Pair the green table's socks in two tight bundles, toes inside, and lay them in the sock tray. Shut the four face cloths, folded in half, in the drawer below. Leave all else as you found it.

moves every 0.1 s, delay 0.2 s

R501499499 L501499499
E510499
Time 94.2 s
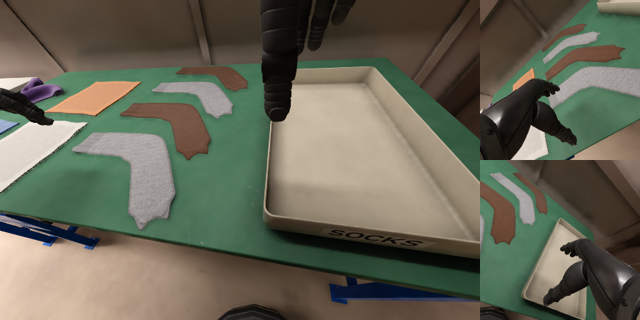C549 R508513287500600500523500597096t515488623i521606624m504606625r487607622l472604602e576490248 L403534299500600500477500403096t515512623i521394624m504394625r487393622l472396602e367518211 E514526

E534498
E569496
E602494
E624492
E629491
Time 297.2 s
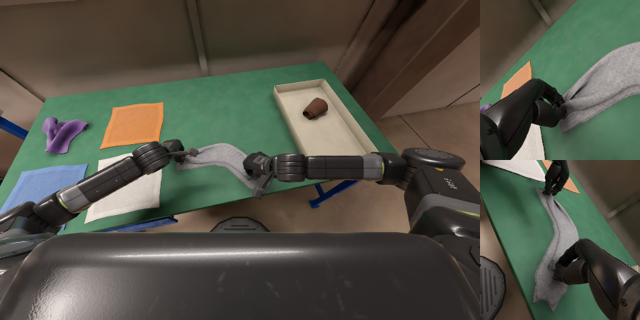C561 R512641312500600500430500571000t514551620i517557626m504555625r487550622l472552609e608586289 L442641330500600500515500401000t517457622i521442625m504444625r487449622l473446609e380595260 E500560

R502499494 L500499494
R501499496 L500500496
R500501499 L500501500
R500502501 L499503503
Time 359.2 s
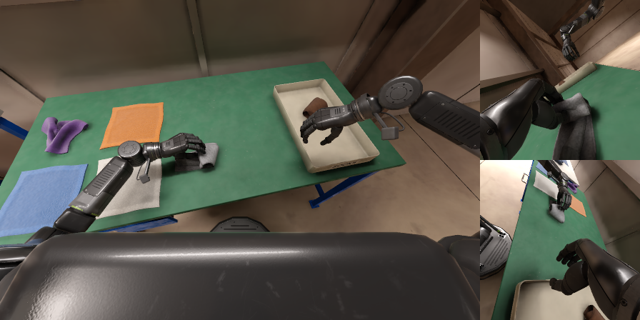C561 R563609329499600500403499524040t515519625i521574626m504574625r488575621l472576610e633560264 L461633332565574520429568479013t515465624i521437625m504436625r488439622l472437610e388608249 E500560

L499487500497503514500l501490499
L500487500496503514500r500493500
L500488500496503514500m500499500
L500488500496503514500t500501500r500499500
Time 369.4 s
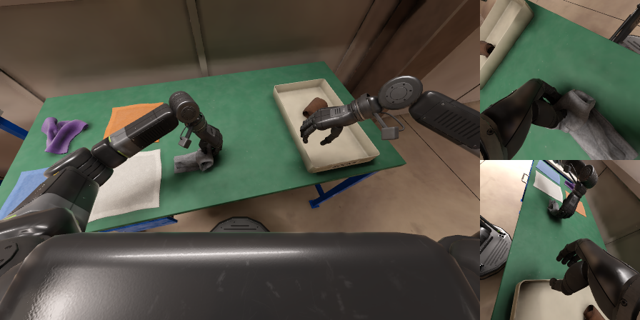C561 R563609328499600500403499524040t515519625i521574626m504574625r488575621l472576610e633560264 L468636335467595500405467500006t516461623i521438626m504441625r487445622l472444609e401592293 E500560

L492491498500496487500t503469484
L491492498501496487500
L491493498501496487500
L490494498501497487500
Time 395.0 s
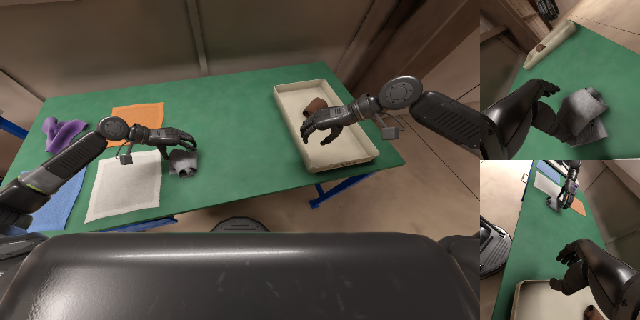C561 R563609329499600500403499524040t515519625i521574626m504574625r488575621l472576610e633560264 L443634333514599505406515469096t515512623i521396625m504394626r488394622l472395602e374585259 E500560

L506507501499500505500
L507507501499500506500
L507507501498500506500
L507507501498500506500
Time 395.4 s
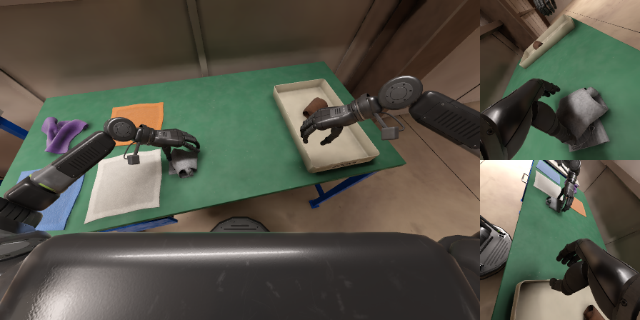C561 R563609329499600500403499524040t515519625i521574626m504574625r488575621l472576610e633560264 L445637333510599503406510468096t515512623i521396625m504394626r488394622l472395602e376588261 E500560

L507507502498500507500
L506506501498500506500
L505504501499500504500
L502502500499500502500
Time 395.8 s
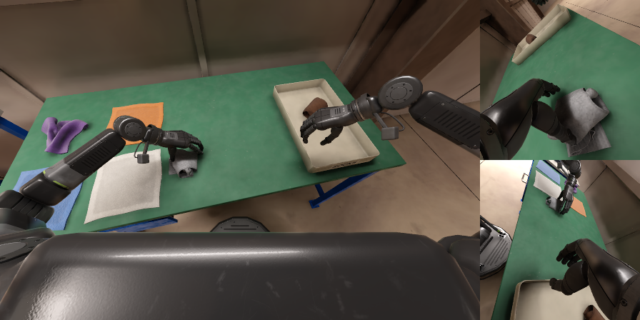C561 R563609328499600500403499524040t515519625i521574626m504574625r488575621l472576610e633560264 L447640333501600501405501468096t515512623i521396625m504394626r488394622l472395602e378590265 E500560

hold
hold
hold
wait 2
L500499497500502501500t501498501i500501501m500502500r500501500l500501501
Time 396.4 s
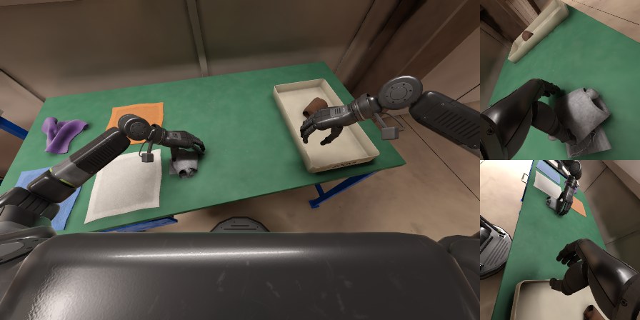C561 R563609328499600500403499524040t515519625i521574626m504574625r488575621l472576610e633560264 L448641334499600499405498468096t515512623i521396625m504394626r488394622l472395602e380591267 E500560

L499500495500505501500t501496502i500502501m500501500r500506500l500505503
L499500494500506501500t501484504i499508502m500505500r500506500
L500500495500507501500t500496501i500504500r499502499l500502501
L501500496500507501500t500499500m500504500r499501500l500501501
L501500496500507501500t500501500i500499500m500500499r500503500l500502501
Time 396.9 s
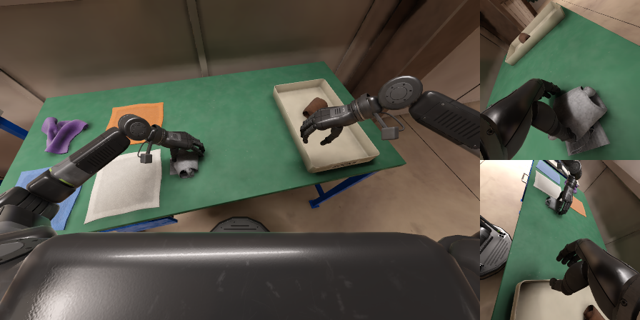C561 R563609328499600500403499524040t515519625i521574626m504574625r488575621l472576610e633560264 L448641332497600500404497473094t515506625i521399626m504396626r488399622l472399604e379590267 E500560

L500500496500506501500t500487501i500506501m500503500r500505500l500503501
L500499496500506500500t500498500i500504500m500504500
L500499496500506500500t500501499i500502499m500505500
L500500496499506501500t500503498i500501499m500505500r500503500l500502501
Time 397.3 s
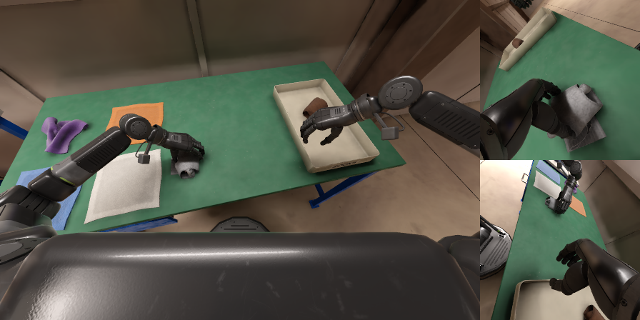C561 R563609328499600500403499524040t515519625i521574626m504574625r488575621l472576610e633560264 L448641331496600500402496481085t515502626i521403626m504399625r487402622l472402606e380590268 E500560

L499500497499506501500m500504500
L500500497500505501500t500497500i500503500m500504500r500504500l500503502
L499500498500503501500t500493501i500504500r500506500l501505502
L500500498t501479501i500511501m500506500r500506500l501505502
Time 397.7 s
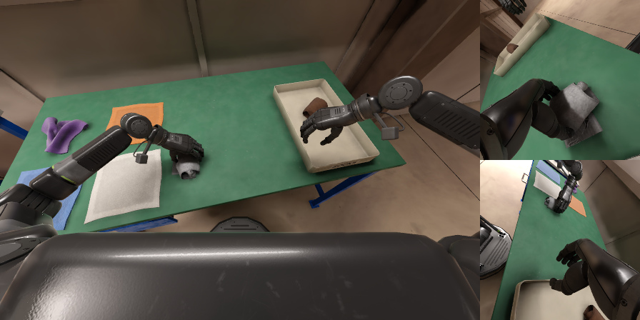C561 R563609328499600500403499524040t515519625i521574626m504574625r488575621l472576610e633560264 L448641329495600500401495489079t515501624i521407625m504406625r487406622l472405607e380590269 E500560

L499500499500500501500t501469498i500516500m500509500l500504501
Lt502471495i500516499m500509499r500504500l500504501
L499500499500500501500t501479494i500517497m500514498r500508500l500507500
L499500499500500501500t500490497i500512498m500513499r500509500l500507500
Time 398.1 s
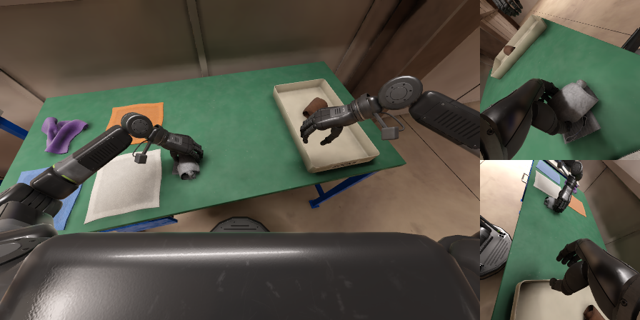C561 R563609328499600500403499524040t515519625i521574626m504574625r488575621l472576610e633560264 L448642329494600500401494492051t516481625i521418626m504413625r487412622l473411609e380590269 E500560

L500500499500500502500t499503500i500503499m500506500r500505500l499502500
Lt499511503i500497501m500500501r500503500l500503500
Lt499522503i500487501m500491501r500496500l500498500
L499500499500500501500t499514502i500494501m500498501r500502500l500504500
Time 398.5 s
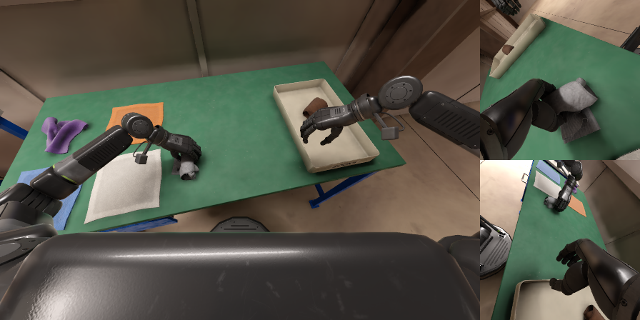C561 R563609328499600500403499524040t515519625i521574626m504574625r488575621l472576610e633560264 L448642329492600500401492492021t516466621i521431624m504427624r487421622l472418609e380590269 E500560

L499500499500500502500t500512501i500492501m500495501r500497500l500498500
Lt500503500i500499500m500499500r500501500l500500499
L500499499500500502500i500499500r500499500l500499500
Lt500498500i500503500m500502500r500502500l500502500
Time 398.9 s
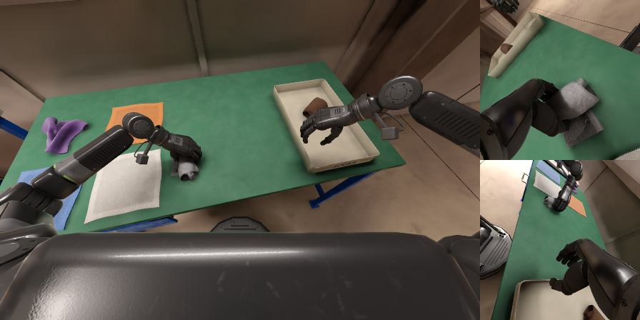C561 R563609328499600500403499524040t515519625i521574626m504574625r488575621l472576610e633560264 L447642328490600500401490492048t515484624i521421626m504422625r487421622l472419610e380590269 E500560

L500499499499500502500t500495500i500502500r500506500l500505500
Lt501490499i500504499m500502499
L499500500500500501500t501488498i500505499m500503499r500505500l500504500
Lt500493499r500503500l500503500
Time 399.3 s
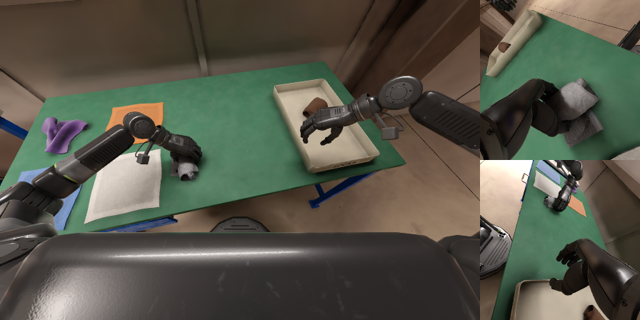C561 R563609328499600500403499524040t515519625i521574626m504574625r488575621l472576610e633560264 L447642328488599499401488492047t515484624i521422626m504421625r487422622l472421609e381590270 E500560

Lt500499500m500502500r500503500l500504500
Lr500503500
Lt500502501m500502501l500503500
Lt500502501r500502500
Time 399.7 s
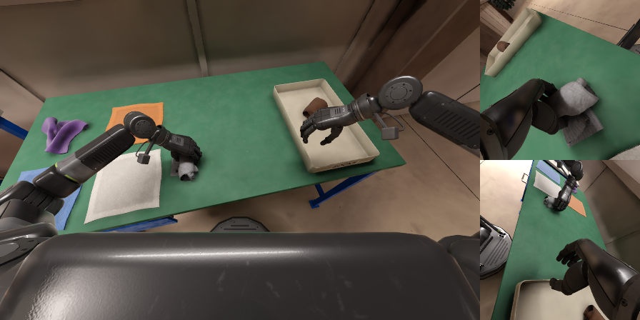C561 R563609328499600500403499524040t515519625i521574626m504574625r488575621l472576610e633560264 L447642328487599499401487492034t515475623i521426625m504424625r487428622l472426609e381590270 E500560

hold
Lr500502500l501501500
Li500501501m500501500
L502499500l500501500
L506499500l500501500
L510499501t500499500m500501500r500501500l500502500
L514499501i500501500
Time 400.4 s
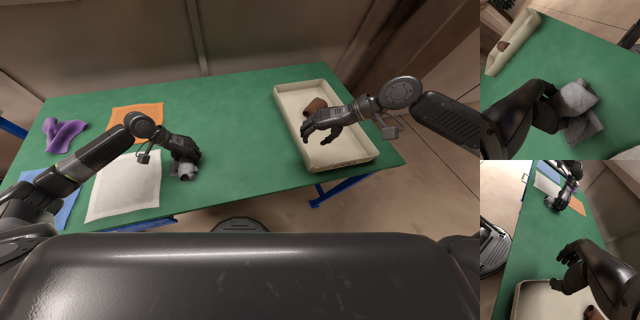C561 R563609328499600500403499524040t515519625i521574626m504574625r488575621l472576610e633560264 L447642328487599499401487492036t515478624i521427626m504427625r488432622l473429609e381590270 E500560

L515498501r500501500
L514498501m500501500r500501500
L510498501500500498500t500499500
L507498501501500494500i500501500
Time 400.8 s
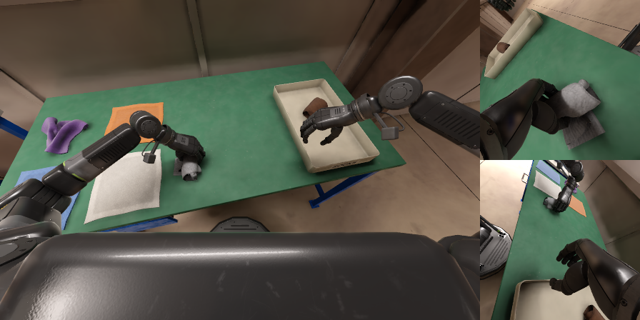C561 R563609328499600500403499524040t515519625i521574626m504574625r488575621l472576610e633560264 L452642329487599499401487492034t515477624i521428626m504428625r488433622l473431609e383592272 E500560

L503498501501500491500r500501500l500501500
L502498500502500489500t500499500
L501498500501500489500m500501500
L501498500502500488500
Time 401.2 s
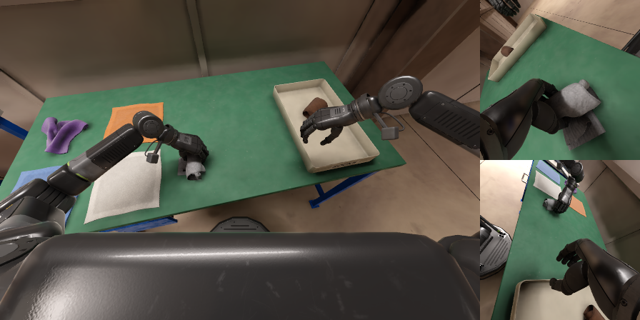C561 R563609328499600500403499524040t515519625i521574626m504574625r488575621l472576610e633560264 L455641329493600500401493492033t515477624i521428626m504428625r488434622l473431609e384593272 E500560

L500498500501500488500t500499500i500501500l500501500e494499490
L499498499501500488500r500501500
L499498499501500488500t500499500
L499498500502500489500t500499500m500501500
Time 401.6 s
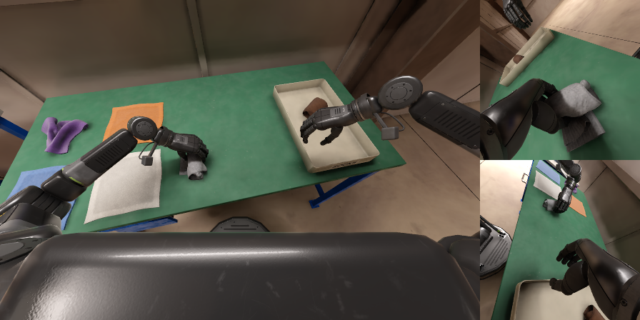C561 R563609328499600500403499524040t515519625i521574626m504574625r488575621l472576610e633560264 L457641329509600502401509492032t515476624i521429626m504429625r488434622l472432609e382594268 E500560

L498499500502500489500i500501500
L497499499501500489500t500499500l500501500
L497499499501500488500t500498500r500501500
L497499499501500488500
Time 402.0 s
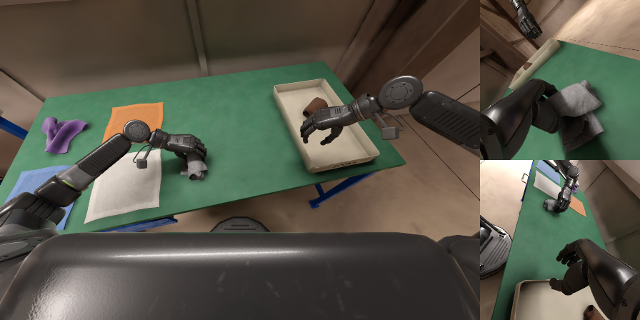C561 R563609328499600500403499524040t515519625i521574626m504574625r488575621l472576610e633560264 L457640329523597504403523493031t515476625i521429626m504430625r488435622l472433609e381594264 E500560

L497499499502500488500i500501500m500501500l500501500
L497499500502500488500r500501500
L497499500501500488500
L497499500501500489500t500499500i500501500m500501500l500501500
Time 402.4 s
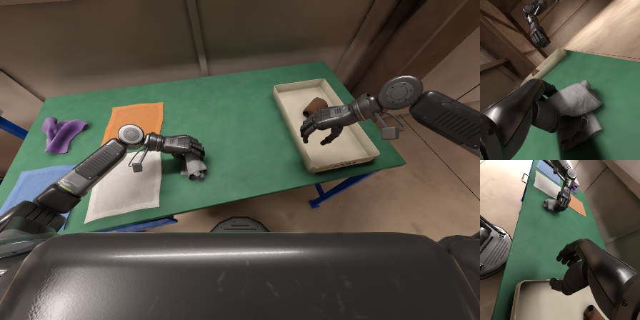C561 R563609328499600500403499524040t515519625i521574626m504574625r488575621l472576610e633560264 L456640329538592505408538493029t516474625i521430626m504430625r488436622l472434609e381597260 E500560

L497500499501500489500r500501500
L497500499502500488500i500501500
L498500499501500488500t499498500i500502500m500501500
L497500499501500489500l500501500
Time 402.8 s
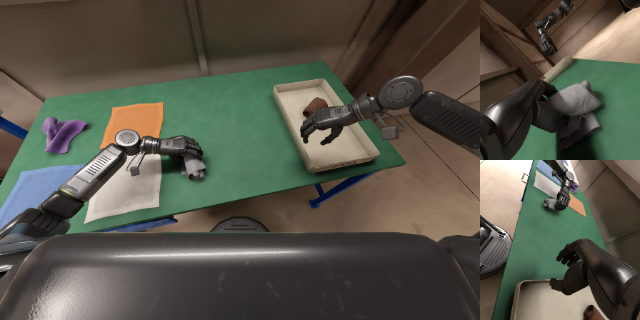C561 R563609328499600500403499524040t515519625i521574626m504574625r488575621l472576610e633560264 L456639329552585507415552494027t516474625i521431626m504432625r488437622l472435609e383600257 E500560

L497500500501500489500r500501500
L497500500502500489500t500498500m500501500r500502500l500502500
L498500500502500489500i500501500
L498500499501500491500m500501500
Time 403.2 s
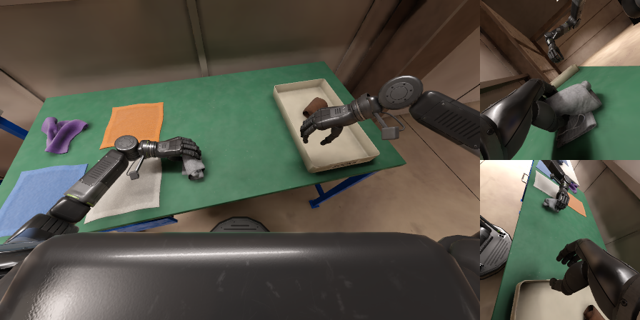C561 R563609328499600500403499524040t515519625i521574626m504574625r488575621l472576610e633560264 L455639329564576508424565495025t515472625i521432626m504432625r488437622l472436609e386604255 E500560

Li500502500m500502500r500501500
L499500500500500498500t500498500l500501500
Lr500501500
L500499500i500502500m500501500r500501500l500501500
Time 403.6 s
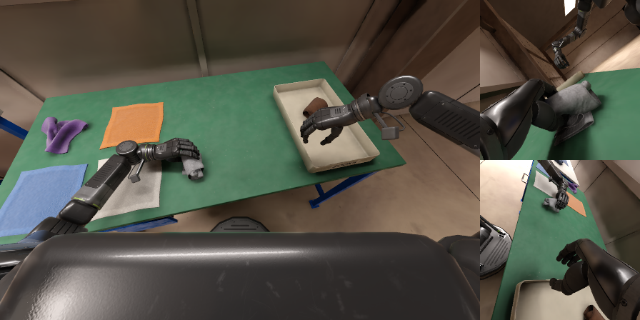C561 R563609328499600500403499524040t515519625i521574626m504574625r488575621l472576610e633560264 L455639329573568510432573496023t515471625i521433626m504434625r488439622l472437609e389607254 E500560

Lt500498499i500502499m500501500r500502500l500501500
Li500502499m500502500l500501500
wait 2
Li500501500
hold
L498499500498499506500t500502500i500498500m500497500r500497500l500497501
L496498501496498514500t500509500i500492500m500490500r500487501l499488501
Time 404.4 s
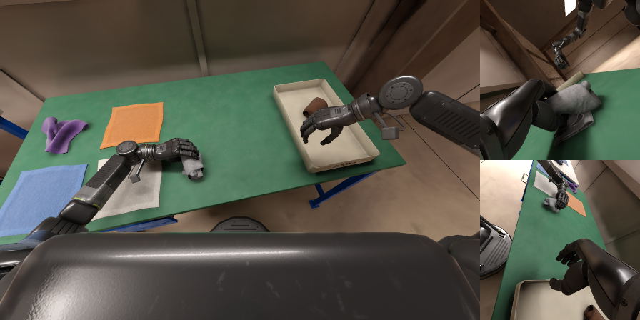C561 R563609328499600500403499524040t515519625i521574626m504574625r488575621l472576610e633560264 L455639329573568509432574496019t515470624i521435625m504437625r488441622l472439609e389607254 E500560

L494497501495498520500t500515500i500487500m500486500r500482500l500483500e478475504
L493497500496499521500t500502500i500498500m500497500r500493500l501495499
L492497499496499522500t500502500i500499500m500499500r500497499l501496499
L492498499497500521500t500502501r500499499l501498499
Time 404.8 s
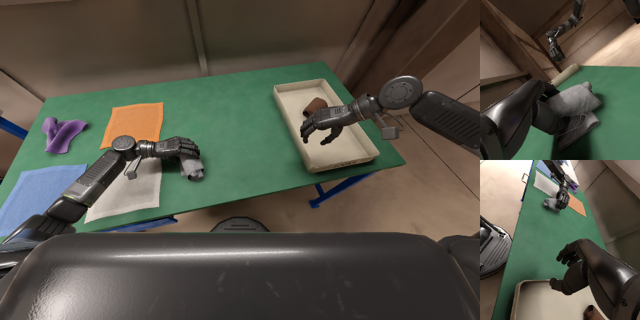C561 R563609329499600500403499524040t515519625i521574626m504574625r488575621l472576610e633560264 L453639329559580507420560491039t515479624i521425626m504425626r488427622l472425610e385603255 E500560

L493497499498500517500t500509500i500493500m500493500r500492500l500491500
L494498499499500511500t500501500i500499500m500499500r500499500l500499500
L494499499499500507500t500504500i500496500m500496500r500496500l500496500
L494499499499500505500t500501500i500499500m500499500r500499500l500499500
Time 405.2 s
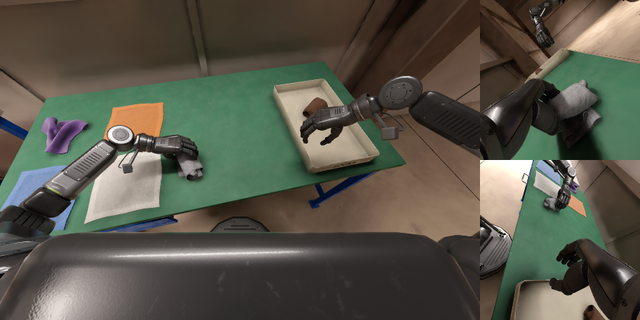C561 R563609329499600500403499524040t515519625i521574626m504574625r488575621l472576610e633560264 L449639329537593504408538489045t515483625i521423626m504423626r488423622l472421609e379594258 E500560

L494498500499500505500t500507500i500493500m500493500r500493500l501495500
L494499499500500504500t500501500i500499500m500499500r500499500l500495500
L494499499500500504500t500505500i500495500m500495500r500495500l500495500
L494499499500500504500t500501500i500499500m500499500r500499500l500497500
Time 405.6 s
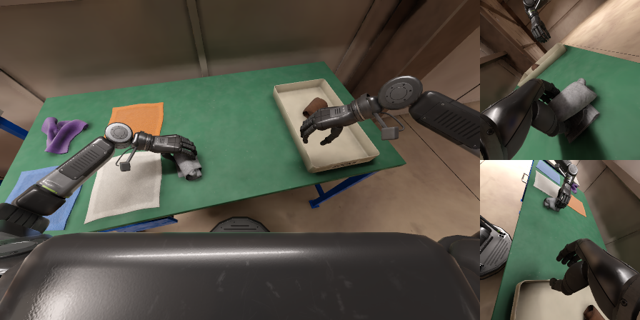C561 R563609329499600500403499524040t515519625i521574626m504574625r488575621l472576610e633560264 L447639328530595503405531489052t515487625i521419626m504419626r488419622l473417609e377591258 E500560

L494499499499500504500t500507500i500494500m500493500r500493500l500496500
L494499499499500503500t500502500i500499500m500499500r500499500l500498500
L494499499500500503500t500506500i500495500m500494500r500494500l500497499
L494499499500500502500t500502500i500498500m500498500r500498500l500499500
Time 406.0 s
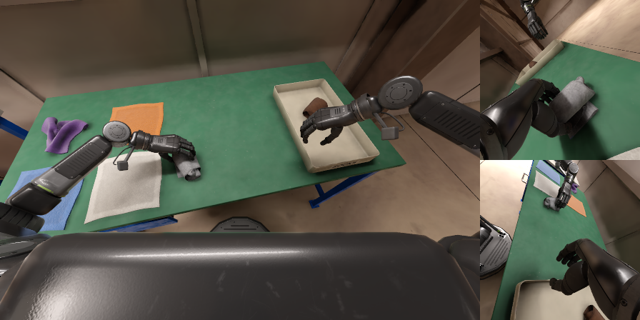C561 R563609329499600500403499524040t515519625i521574626m504574625r488575621l472576610e633560264 L444639328526597503404526488061t515491625i521415626m504415626r487414622l472411609e376590258 E500560

L494499499500500502500t500507500i500493500m500493500r500493500l500495498
L494499500499500502500t500511500i500489500m500489500r500489500l500491496
L496499500500500502500t500513499m500487499r500489500l500490496
Li500492499r500492500
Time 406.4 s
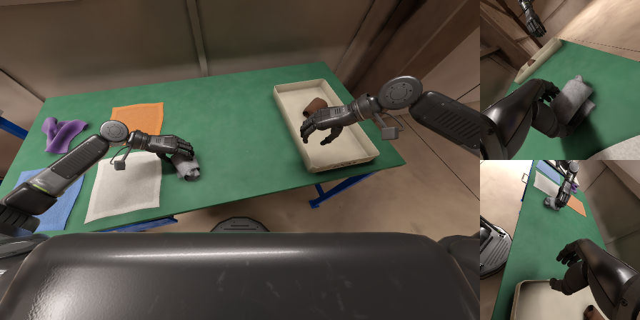C561 R563609329499600500403499524040t515519625i521574626m504574625r488575621l472576610e633560264 L442639328523597503403523488072t515496625i521409626m504409626r487409622l472408608e375588258 E500560

Lt500504500i500496500l500498499
Lm500499500l500499500
hold
hold
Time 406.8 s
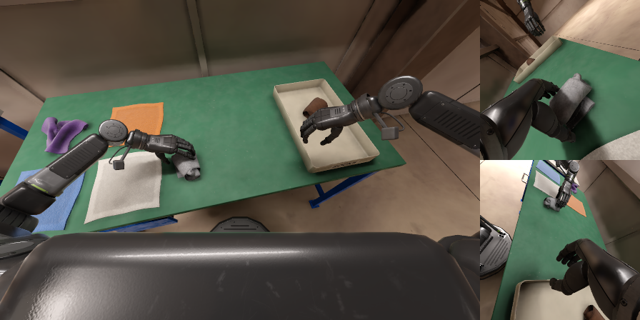C561 R563609329499600500403499524040t515519625i521574626m504574625r488575621l472576610e633560264 L441639328521598503403522488095t515508624i521398625m504399625r487399622l472400604e375588258 E500560

hold
L500495500500500501500t501505499i500496499m500495501r500495500l500495497
L500490500500499502500
L500482500499499503500t500503499m500497500
L499478499499499503500
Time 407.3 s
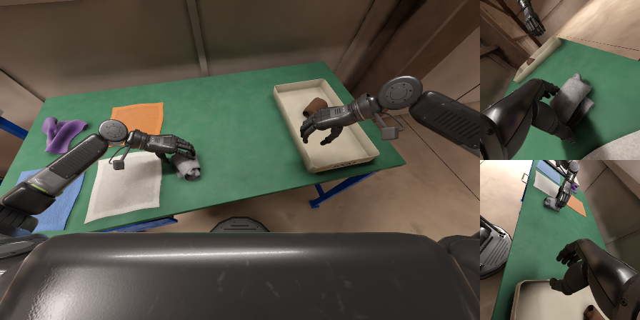C561 R563609329499600500403499524040t515519625i521574626m504574625r488575621l472576610e633560264 L441638328521598503403521488096t515509624i521398625m504397625r487397622l472400604e375588258 E500560

L499476500499499504500l499498499
L499477500500498504500
L499478500499495505500
L497479499499493507500
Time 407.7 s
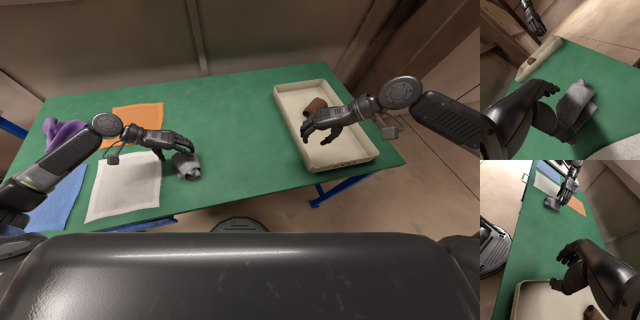C561 R563609329499600500403499524040t515519625i521574626m504574625r488575621l472576610e633560264 L441631328517599502402517487096t515512623i521396625m504394625r487393622l473397603e373584259 E500560

L493480498498490508500
L489481498498489509500
L488485498498490507500
L490489498498493506500
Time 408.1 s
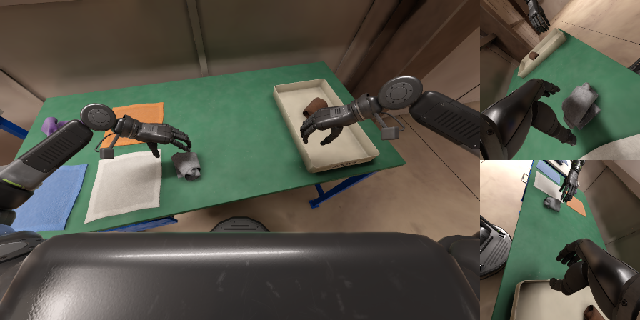C561 R563609328499600500403499524040t515519625i521574626m504574625r488575621l472576610e633560264 L439623327508600502403508479096t515512623i521396625m504394625r487393622l472396602e371579259 E500560

L494494499499496503500
hold
hold
L500499500
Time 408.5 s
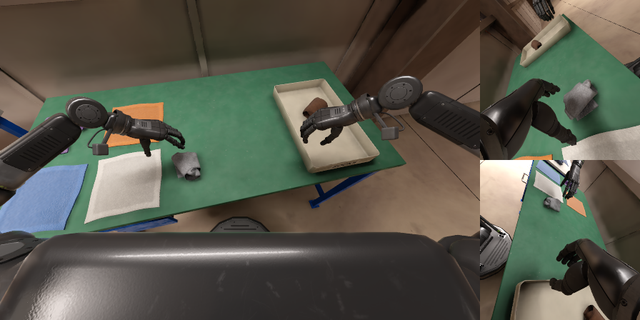C561 R563609329499600500403499524040t515519625i521574626m504574625r488575621l472576610e633560264 L435619327500600500405500468096t515512623i521396625m504394625r487393622l472396602e369574258 E500560

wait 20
Rt500498500i500505500m500501500
Rt500484501i500520498m500511500r500505500l500502500
Rt498466496i500539491m500529496r500518500l499511498
Rt499456488i500545484m500545488r500539493l499526493
Rt499463483m500541484r500545485l497537483
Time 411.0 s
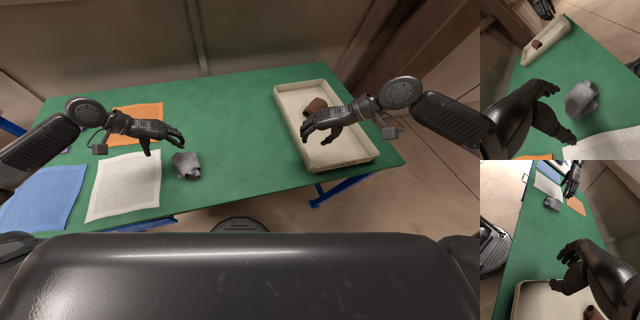C561 R563609329499600500403499524050t515515625i521581625m504578626r488576621l472577610e633560264 L435619327500600500405500468096t515512623i521396625m504394625r487393622l472396602e369574258 E500560

Rt499478486i500517489r500533486l497534478
Rt502491492i500507495m500511493l500520483
Rt502496496r500507495l500509490
hold
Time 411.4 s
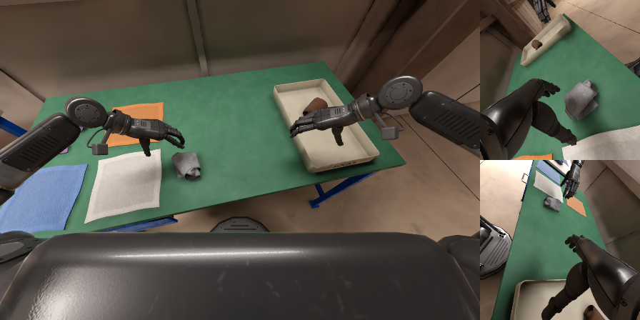C561 R563609329499600500403499524096t513467610i521626609m503626611r488624609l469616594e633560264 L435619327500600500405500468096t515512623i521396625m504394625r487393622l472396602e369574258 E500560

Rl500502498
hold
hold
R499499500 L499499500t500497501i500501500
R493499500500501500500 L495498500500498500500t500490501i500506500m500506500r500506500l500504502
